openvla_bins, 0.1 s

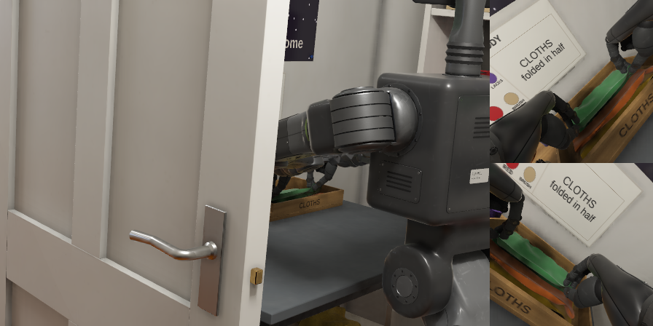R 191 59 2179, -39 82 42, -68 -57 46, 0, tips 15 39 124, 23 53 125, 6 53 124, -10 41 59, -22 40 53. L 65 76 2051, -27 80 53, 41 59 -69, 0, tips 16 -36 122, 24 -51 125, 6 -50 123, -10 -42 58, -22 -41 52. Base. Camera 537, 8 -98 -20

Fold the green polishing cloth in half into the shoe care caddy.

128 128 128 128 128 128 74 128 127 128 127 131 127 128 131 128 128 128 128 128 128 128 128 128 128 128 128 128 72 128 130 128 128 127 129 127 125 128 128 128 128 128 128 128 128 128 128
